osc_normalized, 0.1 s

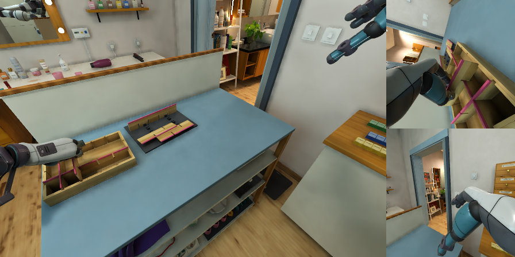R 680 -278 1328, 62 38 -69, 77 -48 42, 119, tips 21 -14 152, 30 130 154, 6 130 155. L 576 510 933, 53 37 -77, -66 75 -9, 0, tips 21 -48 152, 30 -67 154, 6 -68 153. Base. Camera 222 11 1398, 77 10 -63, 13 -99 0

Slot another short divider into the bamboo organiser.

[0.000, 0.000, 0.000, 0.000, 0.000, 0.000, -1.00, 0.000, 0.000, 0.000, 0.000, 0.000, 0.000, 0.000, 0.000, 0.000, 0.002, -0.002, -0.005, 0.000, 0.000, 0.000, 1.00, 0.000, 0.000, 0.000, 0.000, 0.000, 0.000, 0.000, 0.000, 0.000, 0.000, 0.000, 0.000]
